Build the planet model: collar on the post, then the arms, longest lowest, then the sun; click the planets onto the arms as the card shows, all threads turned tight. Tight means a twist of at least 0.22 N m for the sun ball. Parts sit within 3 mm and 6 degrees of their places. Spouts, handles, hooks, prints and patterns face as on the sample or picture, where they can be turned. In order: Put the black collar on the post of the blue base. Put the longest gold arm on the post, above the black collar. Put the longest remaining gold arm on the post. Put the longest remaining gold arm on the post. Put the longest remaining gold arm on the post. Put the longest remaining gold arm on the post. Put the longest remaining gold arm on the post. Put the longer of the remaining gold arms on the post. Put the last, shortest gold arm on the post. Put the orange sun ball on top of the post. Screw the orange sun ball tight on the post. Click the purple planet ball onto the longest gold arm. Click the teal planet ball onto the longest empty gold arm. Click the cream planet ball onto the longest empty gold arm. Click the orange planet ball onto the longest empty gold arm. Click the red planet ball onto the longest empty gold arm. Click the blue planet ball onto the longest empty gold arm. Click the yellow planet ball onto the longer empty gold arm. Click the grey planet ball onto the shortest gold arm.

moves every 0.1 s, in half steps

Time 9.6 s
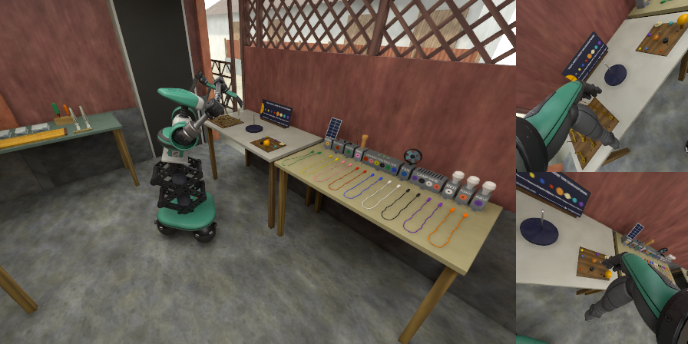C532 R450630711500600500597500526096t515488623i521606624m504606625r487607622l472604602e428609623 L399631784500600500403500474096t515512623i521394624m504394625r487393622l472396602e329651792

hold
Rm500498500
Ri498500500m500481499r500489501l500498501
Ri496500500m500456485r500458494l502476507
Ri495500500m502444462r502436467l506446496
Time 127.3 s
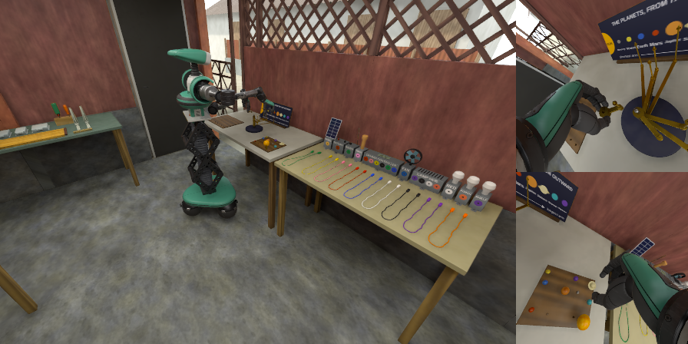C532 R522647711500600500591500542020t515522625i515572625m506543574r490540566l479539560e451594630 L478668804503600503489503401015t515469624i524438625m506439625r490457556l478458551e397657791

L564482475498514499500e550460530
L547492487e536470522
L525498495e518482512
hold
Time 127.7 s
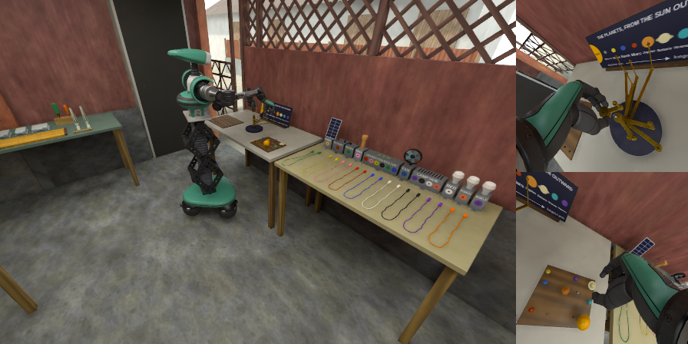C532 R522647711500600500591500542020t515522625i515572625m506543574r490540566l479539560e451594630 L488666800503600503482503402015t515469624i524438625m506439625r490457556l478458551e405650796

hold
L499500502498500499500
Lt500484495i498508497
hold
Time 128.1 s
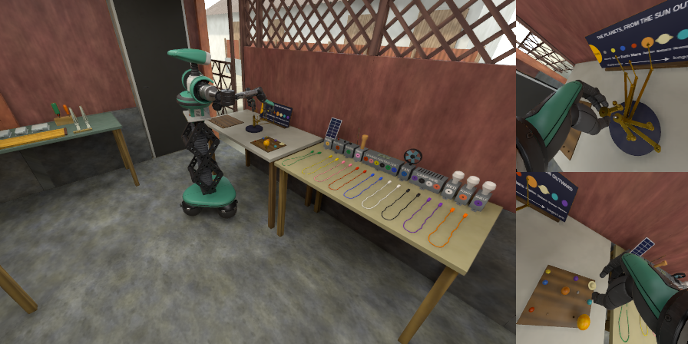C532 R522647711500600500591500542020t515522625i515572625m506543574r490540566l479539560e451594630 L489666800504600502482503402015t515469624i524438625m506439625r490457556l478458551e405650796

hold
L500502500
L503506497503500500500e502498507
L504508495504500501500e505494509
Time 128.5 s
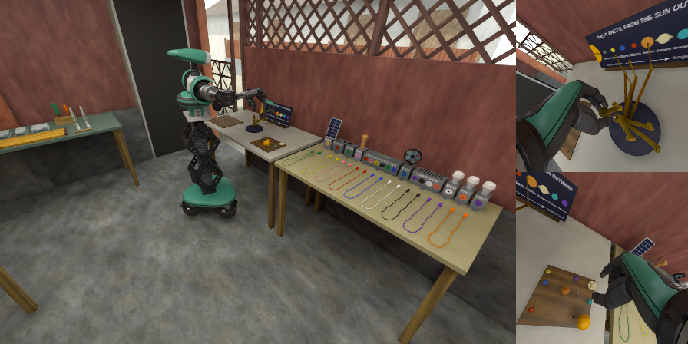C532 R522647711500600500591500542020t515522625i515572625m506543574r490540566l479539560e451594630 L489666800504600503482503402015t514469624i523438625m506439625r490457556l478458551e405650796

L504508495504502501500e505492509
L504508495504502501500e504494508
L503510497e502496510
L501512498e502496510
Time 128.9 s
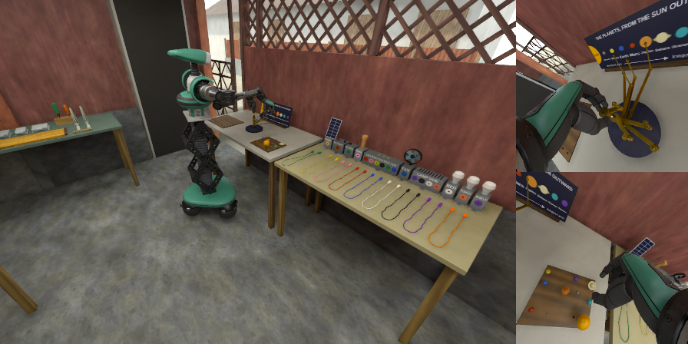C532 R522647711500600500591500542020t515522625i515572625m506543574r490540566l479539560e451594630 L490669799503600506482506402015t514469624i523439625m506439625r490457556l478458551e406649798

L500510500e501496511
L500510500e500498510
L500512500
L500512500
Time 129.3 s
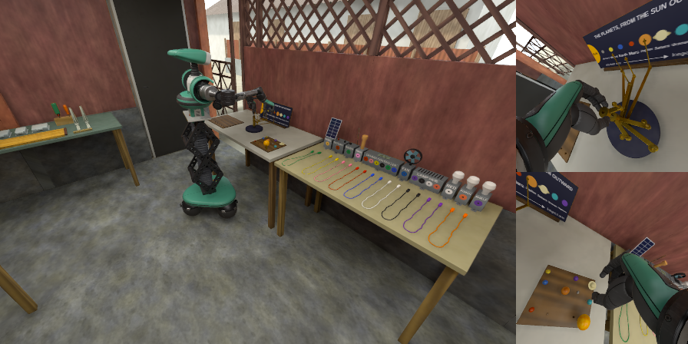C532 R522647711500600500591500542020t515522625i515572625m506543574r490540566l479539560e451594630 L490671799503600506482506402015t514469624i523439625m506439625r490457556l478458551e406648800

L498512499
L498512499
L499512502
L499512502
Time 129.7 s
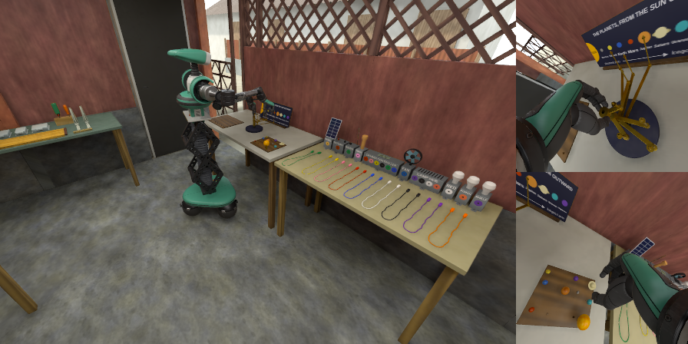C532 R522647711500600500591500542020t515522625i515572625m506543574r490540566l479539560e451594630 L490673799503600506482506402015t514469624i523439624m506439625r490457556l478458551e405649800

L499510502
L500512500
L500512500
L499512502
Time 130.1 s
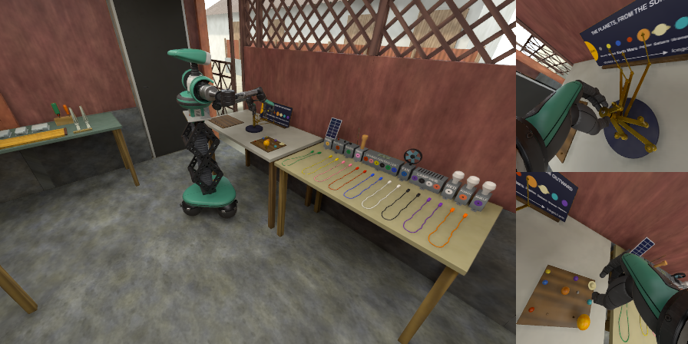C532 R522647711500600500591500542020t515522625i515572625m506543574r490540566l479539560e451594630 L490676799503600506482506402015t514469624i523439624m506439625r490457556l478458551e404650799

L499510502
L499510502
hold
hold
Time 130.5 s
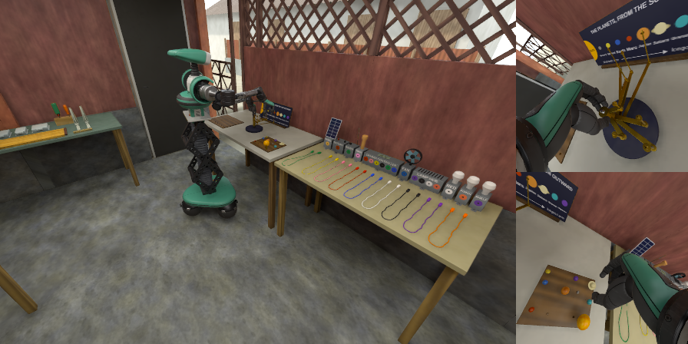C532 R522647711500600500591500542020t515522625i515572625m506543574r490540566l479539560e451594630 L490677799503600506482506402015t514469624i523439624m506439625r490457556l478458551e404650799

hold
L499504502t501492498i499504499m500504498
L499502502t500499500i500500501m500501500
Lt500501500i500499500m500499500
L499500502t500501500i500498500m500498500
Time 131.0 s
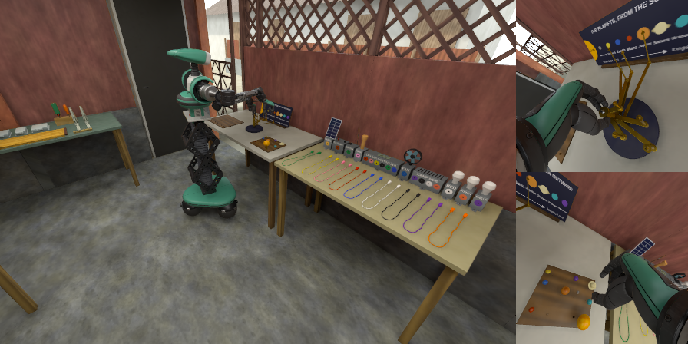C532 R522647711500600500591500542020t515522625i515572625m506543574r490540566l479539560e451594630 L490677799503600506482506402018t514471624i523437625m506438625r490457556l478458551e404650799

L500494500t500502500m500497500
L500486500t500502500i500497500m500497500
L500472500t500503500i500497500m500497500
L500456500i500499500
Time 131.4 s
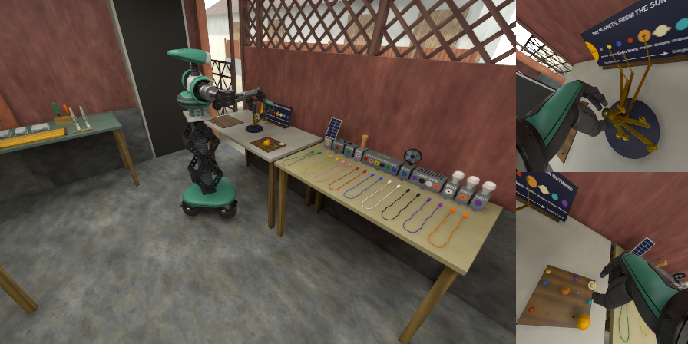C532 R522647711500600500591500542020t515522625i515572625m506543574r490540566l479539560e451594630 L490673799503600506482506402024t514474624i523434625m506434625r490457556l478458551e405649799

L501436498i500498500m500497500r500500503l501502503e516488490
L501426498t501501500r500501504l501503504e514496455
L500426500i500498500r500502507l500502504e511500432
L497436500m501499500r500501504l501502504e510498434
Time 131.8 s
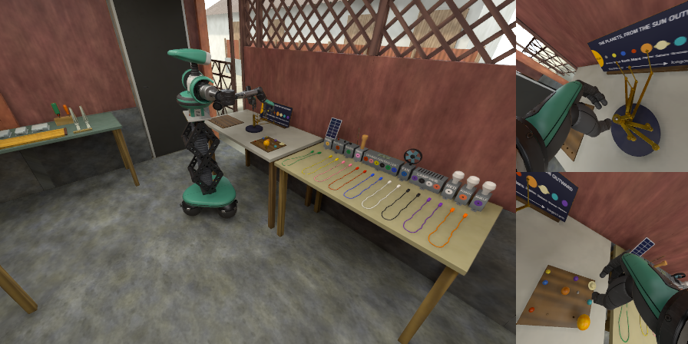C532 R522647711500600500591500542020t515522625i515572625m506543574r490540566l479539560e451594630 L490661799503600505481505402027t515475624i523433625m506432625r490459560l478460554e407648792

L499450502r499500504e511494452
L500466500r500500502l501501503e508492468
L502482501r500500502e505494484
Lr500500502
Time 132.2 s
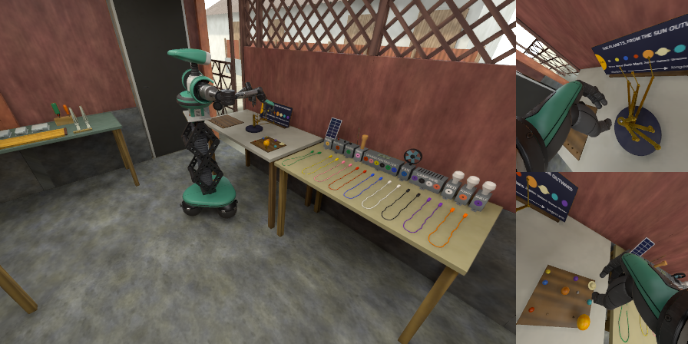C532 R522647711500600500591500542020t515522625i515572625m506543574r490540566l479539560e451594630 L490653799503600505481505402028t515475624i523432625m507432625r490459564l479462558e409647785

Ll500500501
Lr500501501
R500498500 L498498499r500501501l500499501
R500488500e500498500 L498488499e500490500
R500470500e497490500 L499472502e499472502
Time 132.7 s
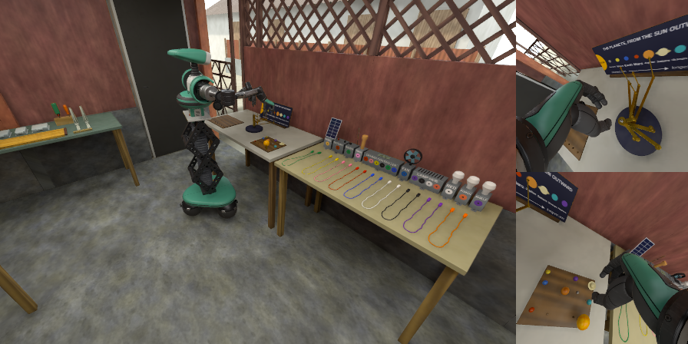C532 R522645711500600500591500542020t515522625i515572625m506543574r490540566l479539560e451594630 L490651799503600505482506402028t515475624i523432625m507432625r490460566l479461559e409646785

R500454500498500499500e497480500 L500454500e499454504
R499446502e497476500 L499446502e502446507
R497450500e497476500 L497448500e501448506
R500456500e497474500 L500456500e499452504
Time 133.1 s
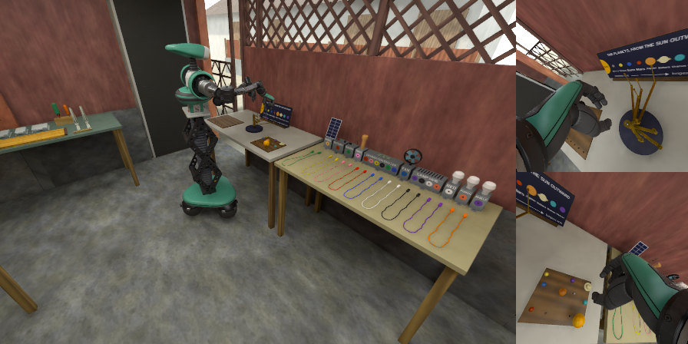C532 R522634711500600500591500542020t515522625i515572625m506543574r490540566l479539560e451590631 L490640799503600505481506402028t515475624i523432625m507432625r490460566l479461559e410636786

R502462501e499474502 L501462498e497454503
R502470501e499476502 L502470501e495458503
R500482500e497486500 L499482502e493470502
Re499498502 L499496502
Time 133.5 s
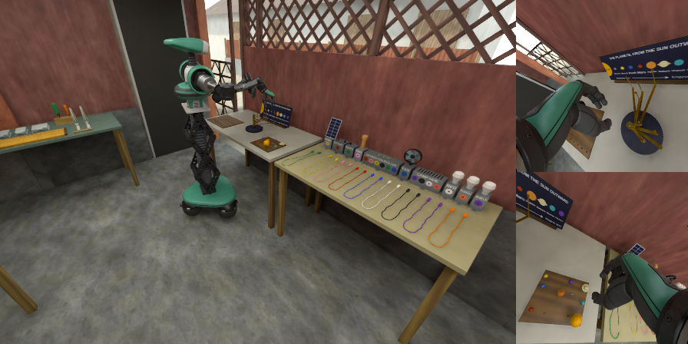C532 R522629711500600500591500542020t515522625i515572625m506543574r490540566l479539560e451585631 L490635799503600505482506402028t515475624i523432625m507432625r490460566l479461559e409628786

hold
R500502500
hold
hold
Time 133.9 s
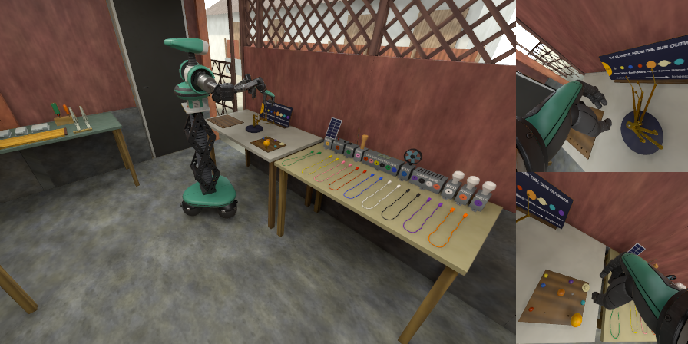C532 R522630711500600499591500542020t515522625i515572625m506543574r490540566l479539560e450586631 L490635799503600505481506402028t515475624i523432625m507432625r490460566l479461559e408628786

B500501505
B500503516
B499505532
B499508546
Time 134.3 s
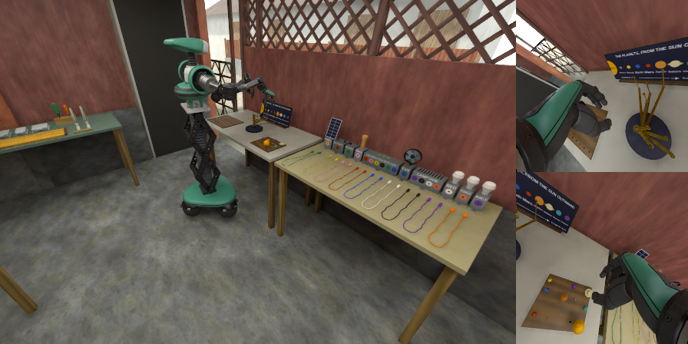C532 R523630720500600500588500547020t515522625i515572625m506543574r490540566l479539560e454586635 L485635807503600506487506401028t515475624i523432625m507432625r490460566l479461559e406628789

L499500504 B499510559
B499512568
B498513574
B498514576
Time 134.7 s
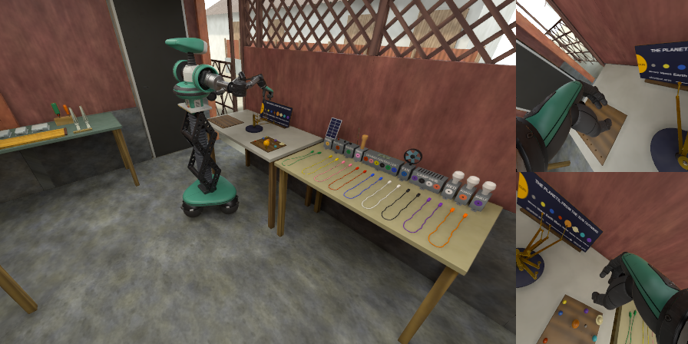C532 R520630755500600499577500564020t515522625i515572625m506543574r490540566l479539560e469586656 L466636832501600506507506400028t515475624i523432625m507432625r490460566l479461559e392628797

B498513576
B498512572
B498511564
B499510553
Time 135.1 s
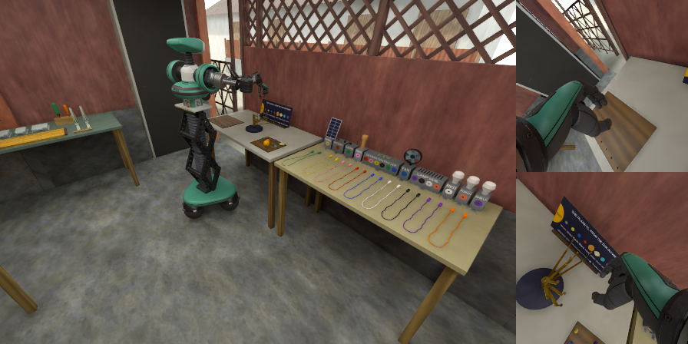C532 R510629787501600499563500577020t515522625i515572625m506543574r490540566l479539560e480586681 L442635852501600506527506404028t515475624i523432625m507432625r490460566l479461559e376628804

B499507540
B500504526
hold
hold
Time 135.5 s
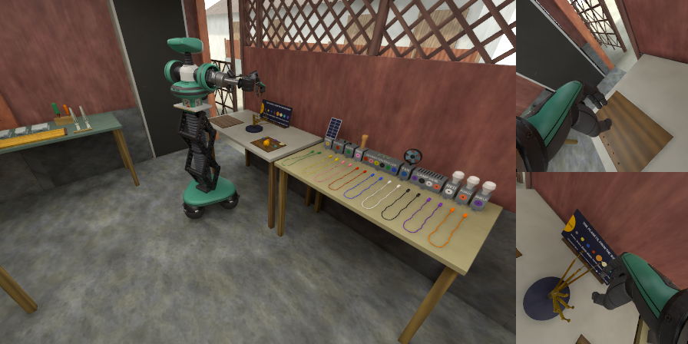C532 R505629797501600499558500581020t515522625i515572625m506543574r490540566l479539560e483586692 L433635857500600506533506406028t515475624i523432625m507432625r490460566l479461559e369628805

hold
hold
hold
hold
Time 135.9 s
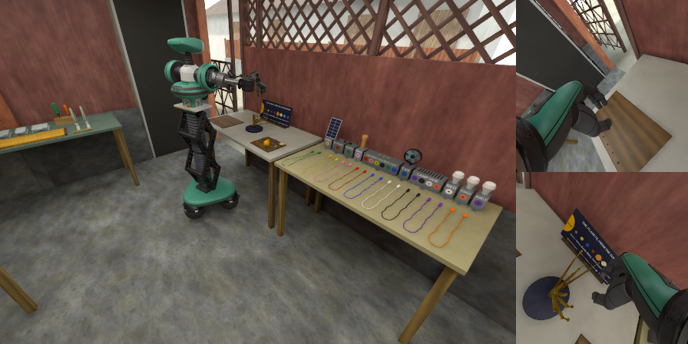C532 R506629796501600500558500581020t515522625i515572625m506543574r490540566l479539560e483586691 L434635857500600506533506406028t515475624i523432625m507432625r490460566l479461559e369628805

hold
hold
hold
R501474496500502500500t500496500i500503500 L507500488500504497500t500497500i500502500m500503500e495502503
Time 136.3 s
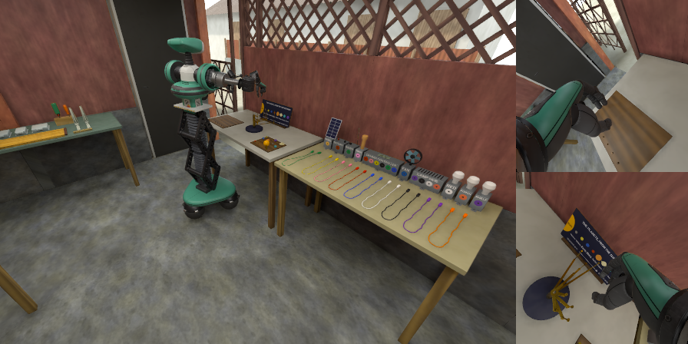C532 R505629796501600500558500581020t515522625i515572625m506543574r490540566l479539560e483586691 L434635857500600506533506406028t515475624i523432625m507432625r490460566l479461559e369628805

R500452490500506500500t500491500i500509500 L517506475498510493500t500491500i500507500m500508500e488506508
R501464473500518500500t500489500i500510500 L527532460499516489500t500489500i500510500m500511500e476516511
R501498454500530500500t500492500 L533560450497520485500t501495499i500501500m500502499r500500499e463524511
R501522442500536500500 L538576441495522483500t500499500i501500500m500501500r500499500e456524513
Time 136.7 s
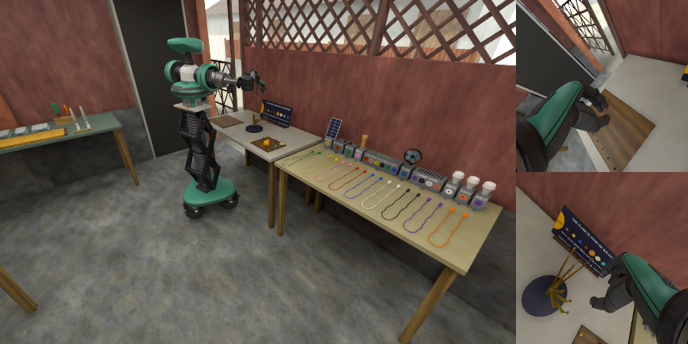C532 R506625790501600500570500571036t515512625i515582625m506543574r490540566l479539560e482583688 L440644848509599504522502402012t515466624i523438625m507439625r490460566l479461559e365631807

R502530440500538500500 L542578439497524482500t500498500i500503500m500502500r500499500e458518517
R502536440500540500500 L542582439497524482500t500493498i500505499m499505499r500500499l500500499e461516517
R502536440500540500500 L542584439495524481500t500499500i500501500m500501500r500501500l500501500e467520502
R502534440500538500500 L541582440495524481500t500501500i500499500m500499500e474524484
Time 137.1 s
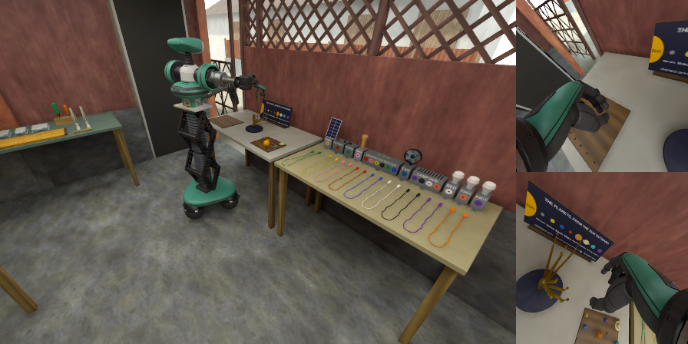C532 R507632777501600500587499549036t515511625i515582625m506543574r490540566l479539560e478581680 L449661836522598500505499400006t515463623i524441625m506442624r490460566l479461559e357634809

R502534440500538500500 L542582439497524482500t501494498i499503499m500503499r500500499l500500499e480524474
R504534438500538500500 L544580440497524482500t500501501i500501501m500501501r500499500l500499500e483522473
R504534438499540502500 L544580440497524482500t500498500i500501500m500501500e487518474
R504534441499540502500 L544580440497524482500t500493498i500503499m500503499r500500499l501500499e490510487
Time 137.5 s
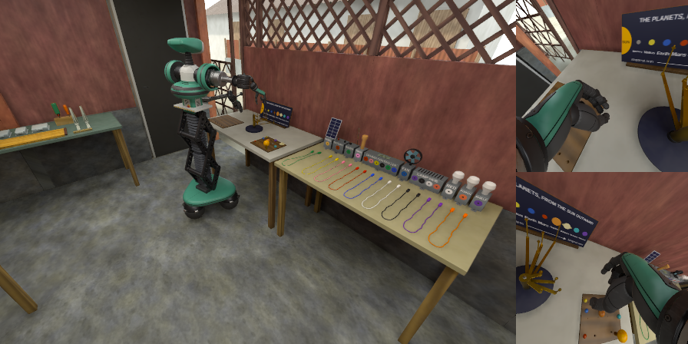C532 R507639764500600500597500523036t515511625i515582625m506543574r490540566l479539560e475578674 L459677823532594493488497401005t515462624i524442625m506443625r490459566l478461559e354639804

R503532443500538500500 L544580440495524481500t500501500i500501500m500500501r500500501l500500501e495502496
R504534441498538499500 L544580443495524481500t500503501m500499501e503498503
R502534440500538500500 L542580442497524482500m500498501l500500501e514490509
R504536438499540502500 L540574445497522482500e524484509
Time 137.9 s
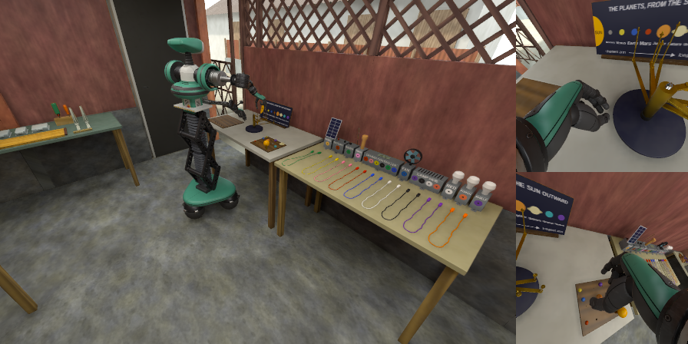C532 R508646754500600500600500499036t515511625i515582625m506543574r490540566l479539560e473576671 L467692812541590486473497404005t515463624i524443625m506443625r490460566l478461560e355638804

R504534438500540500500 L535564454498518483500e529480506
R504534441498538499500 L528550466497514487500e530482501
R504534441500538500500 L519536477499512492500e524486499
R502534440499540502500 L511516486e516492500
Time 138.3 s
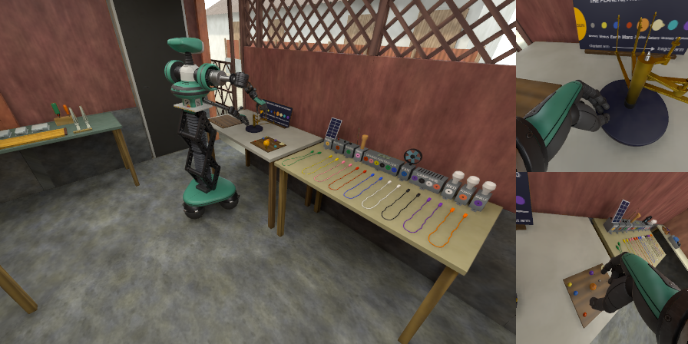C532 R509653741500600500596500471036t515511625i515582625m506543574r490540566l479539560e472575669 L473703804547586480463499407006t515463624i524443625m506443625r490460566l479461560e360635805

R502532440499540502500 L504504495
R502534440498538499500
R502534440500538500500
R502534440500538500500
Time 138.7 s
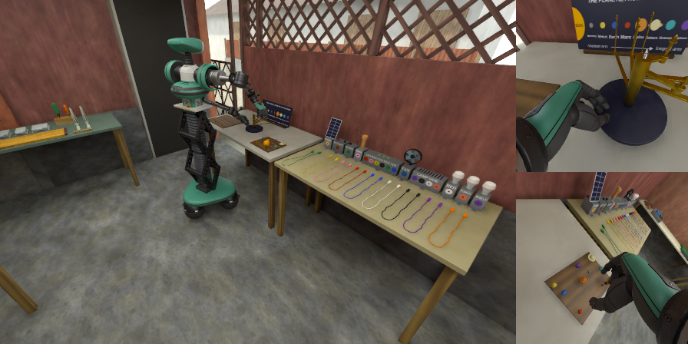C532 R509661727500600500582500443036t515511625i515582625m506543574r490540566l479539560e471574668 L473704803547586480462499408006t515463624i524443625m506443625r490460566l479461560e361634805

R502534440500540500500
R502534440500540500500
R504534438500538500500
R505532440500538500500
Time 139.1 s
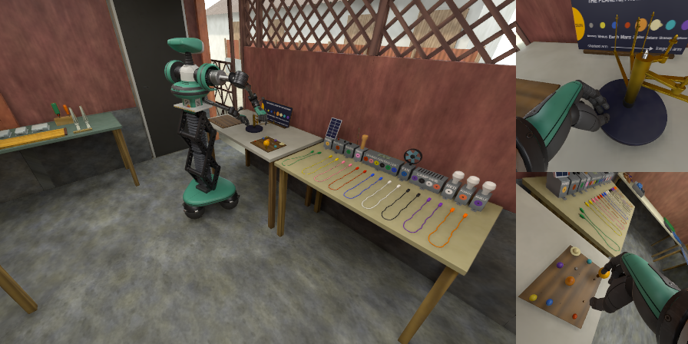C532 R510668715500600501563500422036t515511625i515582625m506543574r490540566l479539560e470574667 L473704804547586480462499408006t515463624i524443625m506443625r490460566l479461560e361634805

R502534440497538500500
R502534440497538500500
R502534440500540500500
R504534438500540500500
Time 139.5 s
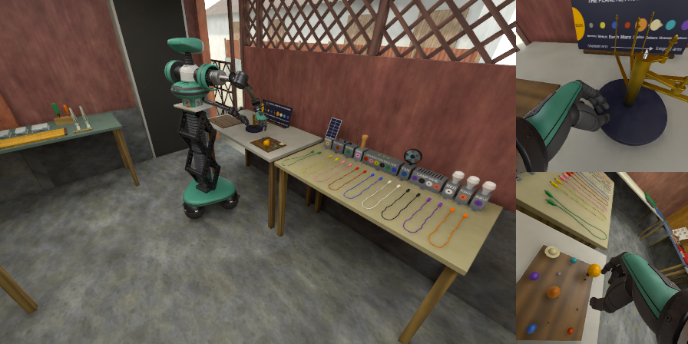C532 R511676702500600500538500408036t515511625i515582625m506543574r490540566l479539560e471574667 L474704804547586480462499408006t515463624i524443625m506443625r490460566l479461560e361634805

R502532440500538500500
R502534440500538500500
R504534441500538500500
R507530444500536500500
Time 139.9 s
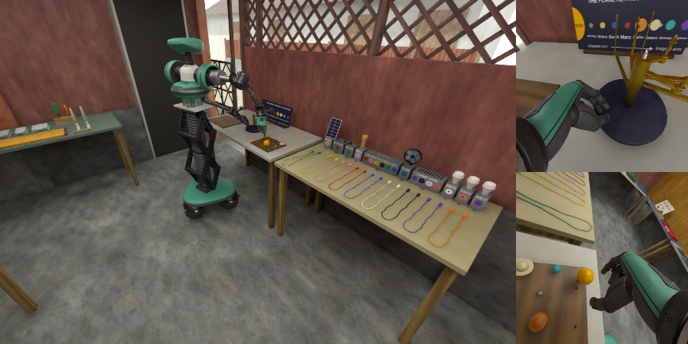C532 R512682691500600500515500401036t515511625i515582625m506543574r490540566l479539560e471576668 L473703803547586480462499408006t515463624i524443625m506443625r490460566l479461560e361634805

R514526452500532500500
R525516469500520500500
R531508487500508500500
R523500498
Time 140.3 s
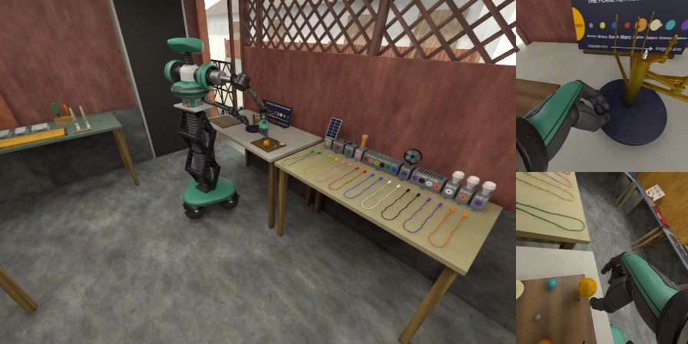C532 R517686684500600501500501400036t515511625i515582625m506543574r490540566l479539560e472578669 L474704803547586480462499408006t515463624i524443625m506443625r490460566l479461560e361634805

R510498500
hold
hold
L500502500
L500512500
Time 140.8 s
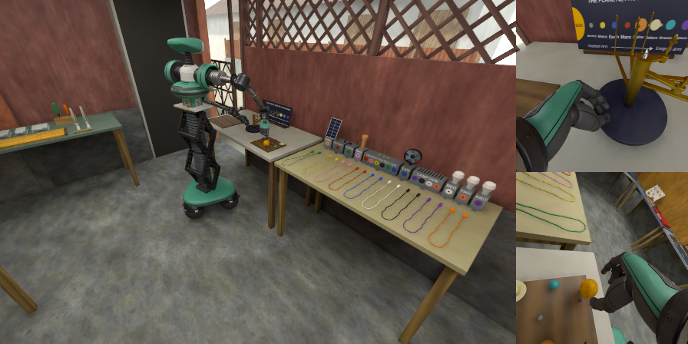C532 R517686684500600501500501400036t515511625i515582625m506543574r490540566l479539560e472578670 L474704804547586480462499408006t515463624i524443625m506443625r490460566l479461560e361634805

L500522500
L497528497
R500500500 L495532493
L494528492m500498503
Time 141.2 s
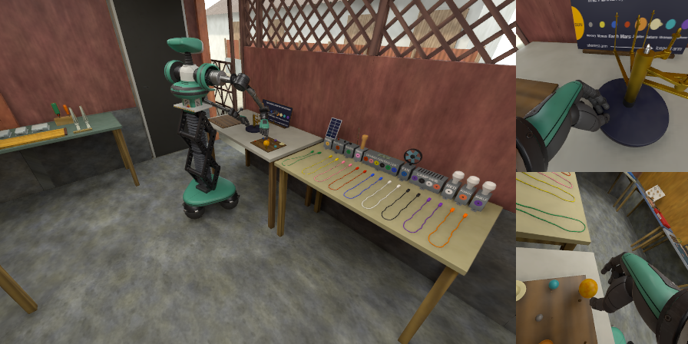C532 R517686685501600501500501400036t515511625i515582625m506543574r490540566l479539560e473578670 L474706804549585480462501408005t515463624i524443625m507444622r490460566l479461560e362634803

L494524492
Lm499498505
Lm499499504
Lm499498505
hold
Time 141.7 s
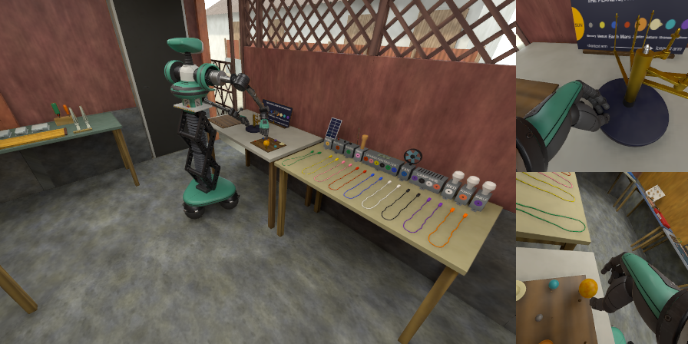C532 R517686685501600501500501400036t515511625i515582625m506543574r490540566l479539560e473578670 L474705804548585481462501408005t515463624i524443625m506444623r490460566l479461560e362635803

L492524494m500497505
L495522496m500497505
L496522499m500497505
L496522499m499496505
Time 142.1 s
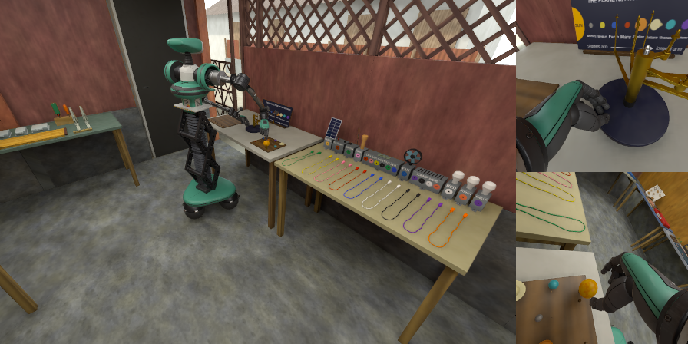C532 R517686684501600501500501400036t515511625i515582625m506543574r490540566l479539560e473578670 L474705804548585481462501408005t515463624i524443625m506445624r490460566l479461560e362635803

hold
L495522496m499494505
Lm500493505
hold
Lm500492505
hold
L496522499m500491505
L496520502
Lm500490505
L496522502
hold
Lm500489506
Lm500488506
hold
R502504501 Lm500487506
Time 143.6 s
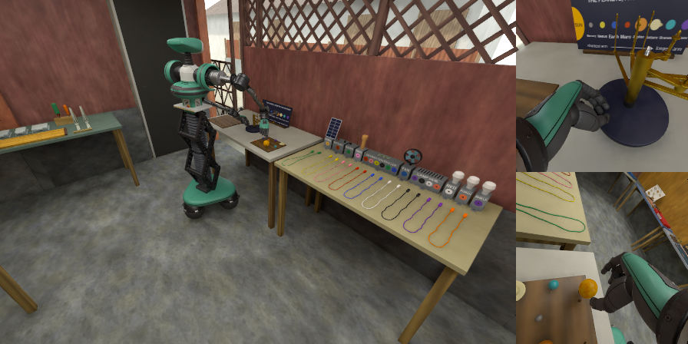C532 R517686684501600501500501400036t515511625i515582625m506543574r490540566l479539560e473578670 L474705804548585480461500408005t515463624i524443625m506445625r490460566l479461560e362635803

R502518501
R500536500499502502500 Lm500486506
R500548500 Lm500486506
R502550501 Lm500486506
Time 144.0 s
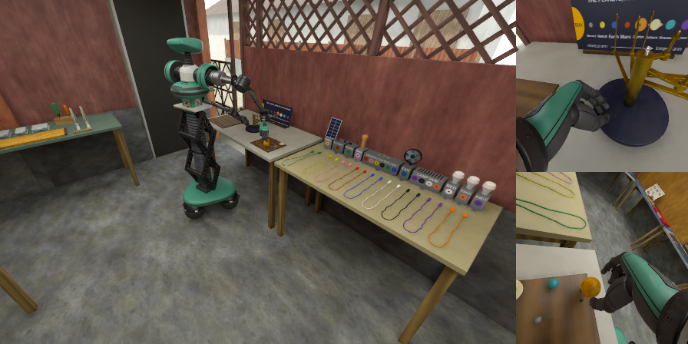C532 R517690684500600500499500400036t515511625i515582625m506543574r490540566l479539560e474582672 L474705804548585480461500408005t515463624i524443625m506444625r490460566l479461560e362635803

R502544501 Lm500485506
R502532501
R502516501
R502506501 Lm500484506
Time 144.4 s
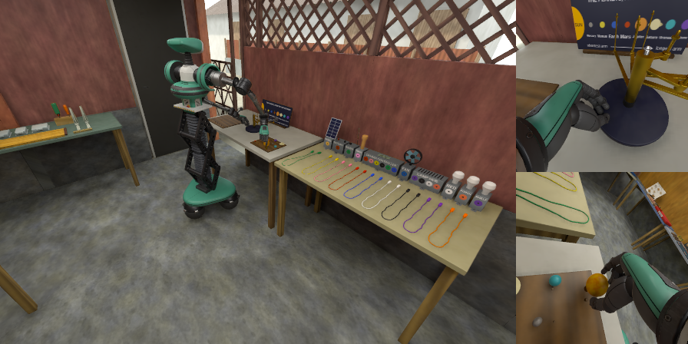C532 R517698684500600500499500400036t515511625i515582625m506543574r490540566l479539560e475586675 L474705804548585480461500408005t515463624i524443625m506444624r490460566l479461560e362635803

Lm500484507
Rt500507500i500494500
Rt500512500i500489500 Lm500484507
Rt500504500i500495500
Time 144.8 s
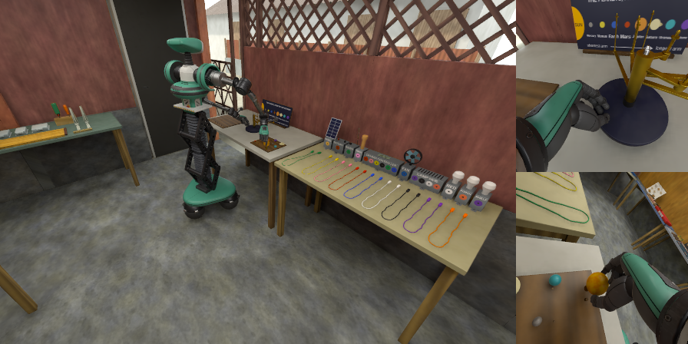C532 R517698684500600500499500400028t515517625i515576625m506543574r490540566l479539560e475586675 L474705804548585480461500408005t515463624i524443625m506443625r490460566l479461560e362635803

Rt500504499i500496499m500500499r500500499l500500499
Rt501508499i501493499m500500497r500500497l501500497 Lm500483507
Rt501512498i501490499
Rt501511498m500500497r500500497
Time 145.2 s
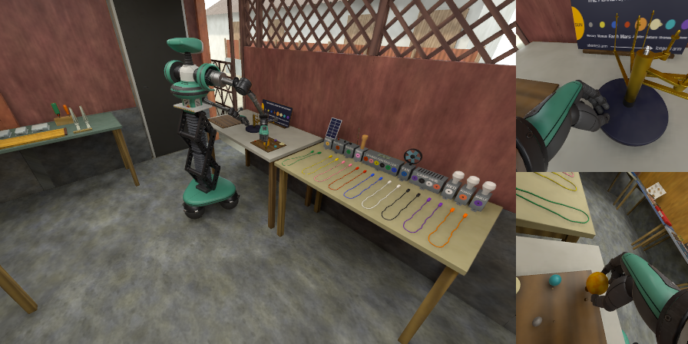C532 R517698684500600500499500400027t515518624i515576625m506543572r490540563l479539557e475586675 L474705804548585480461500408005t515463624i524443625m506443625r490460566l479461560e362635803

Rt501512498i501488498m500500497r500500497l501500497
Rm500500497
Rm500500497r500500497 Lm500482507
Rm500500497r500500497l500500498
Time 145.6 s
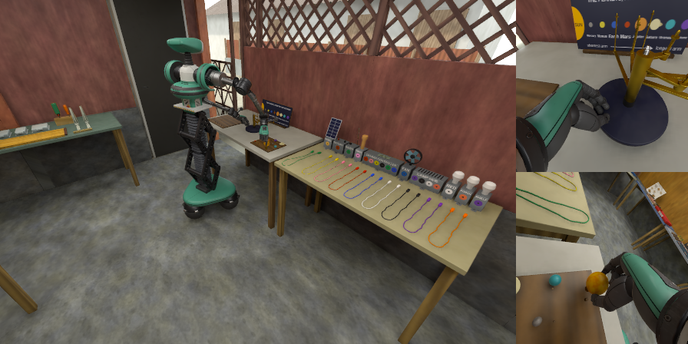C532 R517698684500600500499500400026t515519624i515576625m506543568r490540560l479539555e475586675 L474705804548585480461500408005t515463624i524443625m506443625r490460566l479461560e362635803

hold
Rm500500497r500501497l500501498 Lm501482508
R506502502
R507502503 Lm501481508
Rt500511498m500501498r499501499l500501499 L497522503
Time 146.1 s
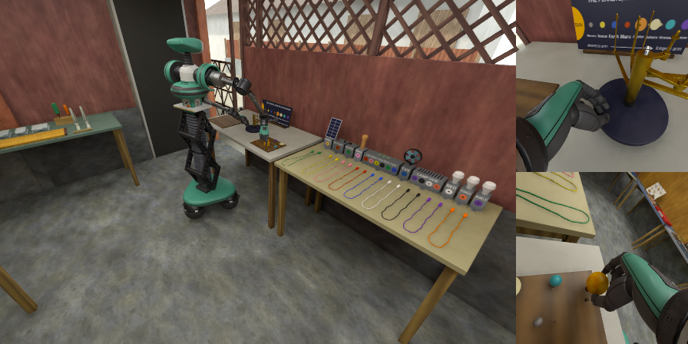C532 R517698684500600500499500400026t515519624i515575625m506543565r491541557l479540552e475587675 L474705804548585480461500408005t515463624i524443625m506443625r490460566l479461560e362635803

hold
hold
R503500503t500506499i501494499 Lm500481507
Rt501500500i500501500m500499501r501500500
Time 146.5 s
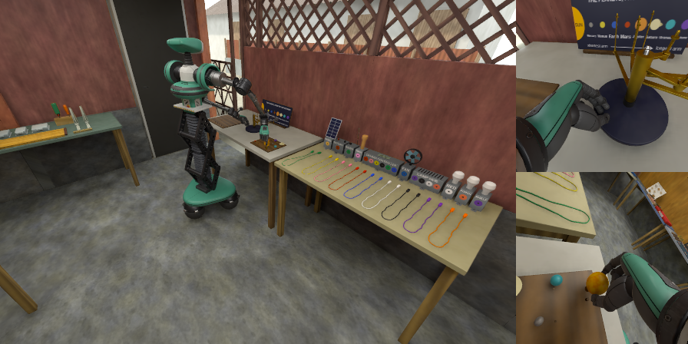C532 R517698684500600500499500400027t515518624i515575625m506544563r490542556l479541551e475587675 L474705804548585480462500408006t515463624i524443625m506443625r490460566l479461560e362635803

R503498503t500499500
R502498501t500499500i500502500
R503494503t500498500i500502500 Lm500480507
R504488501t500497500i500503500
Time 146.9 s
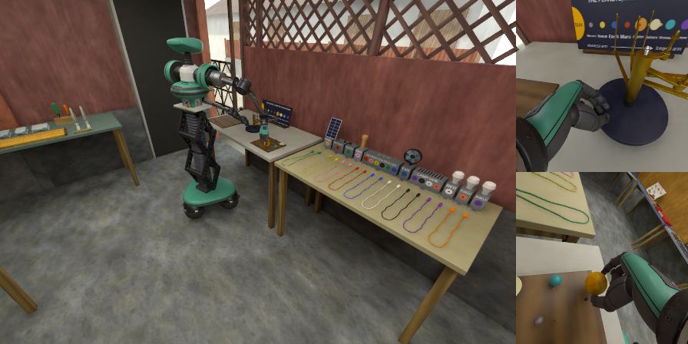C532 R517698684500600500499500400029t515517624i515578625m506543564r491542557l479541551e475586675 L474705804548585480461500408006t515463624i524443625m506443625r490460566l479461560e362635803

R504470501t500495500i500504500m500500504r499499504l500500502
R504454501m500500506l500499503
R505450504t500497500m500500506l500499503
R505460504m500500506r500500505l500498505
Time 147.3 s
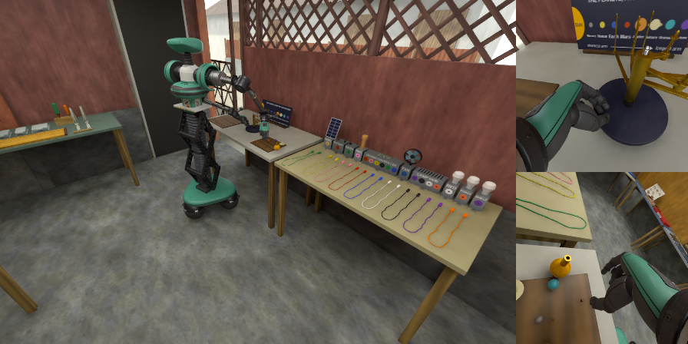C532 R517689684500600500499500400035t515512624i515582625m506543569r490540560l478540554e474581671 L474705803548585480461500408006t515463624i524443625m506443625r490460566l479461560e362635803

R503478503
Rm500500503r500500504l501499504
hold
Rr500500502 Lm501480507
